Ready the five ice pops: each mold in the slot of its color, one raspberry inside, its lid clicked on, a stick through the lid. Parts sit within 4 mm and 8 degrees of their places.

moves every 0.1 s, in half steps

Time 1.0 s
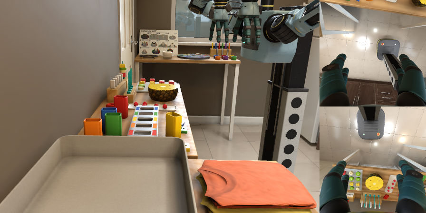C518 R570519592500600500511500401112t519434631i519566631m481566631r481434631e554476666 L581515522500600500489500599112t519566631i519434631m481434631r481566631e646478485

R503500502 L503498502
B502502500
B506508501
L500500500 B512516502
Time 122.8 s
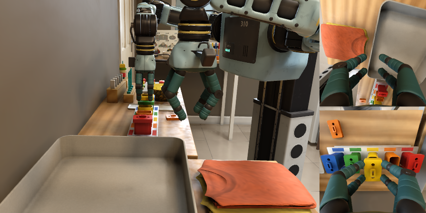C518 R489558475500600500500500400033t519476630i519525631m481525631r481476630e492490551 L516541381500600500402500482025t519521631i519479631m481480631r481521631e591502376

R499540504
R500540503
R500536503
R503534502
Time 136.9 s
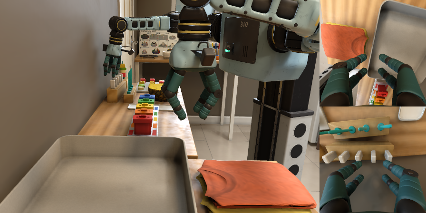C518 R444558576483598501491500400044t518470631i519530631m481530631r481470631e521502613 L516540381500600500402500482025t519521631i519479631m481480631r481521631e591503376

R501502496
R501504496t500511500i500489500m500489500r500511500
Rt500504499i500492498m500493498r500507498
R501502498t500503500i500497500m500497500r500503500
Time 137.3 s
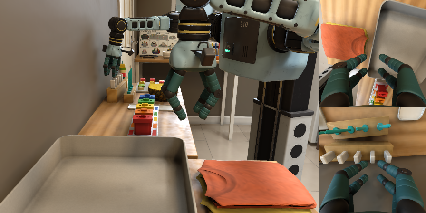C518 R444559575483598501491500400019t518482630i519517630m481518630r481483630e520502612 L516540381500600500402500482025t519521631i519479631m481480631r481521631e591503376

R501502498t500506498i500491497m500492497r500509497
Rt500501501i500501501m500500501r500500501
R503504500t500505499i500491497m500492498r500508498
R502512501t500498501i500504501m500503502r500497502
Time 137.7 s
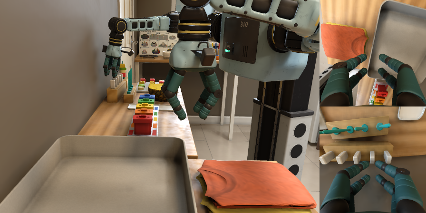C518 R444559575483598501491500400012t518485630i519513630m481514630r481486630e520502612 L516540381500600500402500482025t519521631i519479631m481480631r481521631e591503376

R502520501i500504501
R502522501
R503520500
R503512500
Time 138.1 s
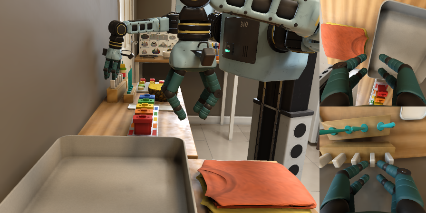C518 R444563575483599501491500400017t518483631i519517631m481517631r481484631e520502612 L516540381500600500402500482025t519521631i519479631m481480631r481521631e591503376

Rr500499500
hold
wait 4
R503500500t500504500i500496500m500495500r500505500
R503502500
